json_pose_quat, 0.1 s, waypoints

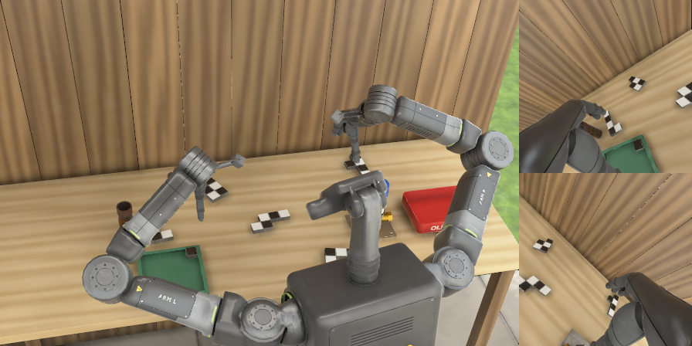R 487 -180 288, 0 0 -100, 100 0 0, 96, tips 15 -12 123, 21 106 124, 4 106 125, -13 107 122, -28 104 102. L 474 239 232, 0 0 -100, -100 0 0, 96, tips 15 12 123, 23 -106 124, 6 -106 125, -10 -40 71, -21 -37 66. Base. Camera -776 575 1420, 71 -29 -65, -36 -93 2
{"right": {"position": [0.487, -0.180, 0.288], "rotation": [0.001, -0.708, -0.707, 0.001], "gripper": 0.096, "thumb": [0.015, -0.012, 0.123], "index": [0.021, 0.106, 0.124], "middle": [0.004, 0.106, 0.125], "ring": [-0.013, 0.107, 0.122], "little": [-0.028, 0.104, 0.102]}, "left": {"position": [0.474, 0.239, 0.232], "rotation": [0.001, 0.707, -0.707, -0.001], "gripper": 0.096, "thumb": [0.015, 0.012, 0.123], "index": [0.023, -0.106, 0.124], "middle": [0.006, -0.106, 0.125], "ring": [-0.010, -0.040, 0.071], "little": [-0.021, -0.037, 0.066]}, "base": [0.000, 0.000, 0.000]}

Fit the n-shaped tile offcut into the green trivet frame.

{"right": {"rotation": [0.001, -0.708, -0.706, 0.000]}, "left": {"rotation": [0.001, 0.707, -0.707, 0.000], "index": [0.023, -0.104, 0.125], "ring": [-0.010, -0.041, 0.066], "little": [-0.021, -0.038, 0.060]}}
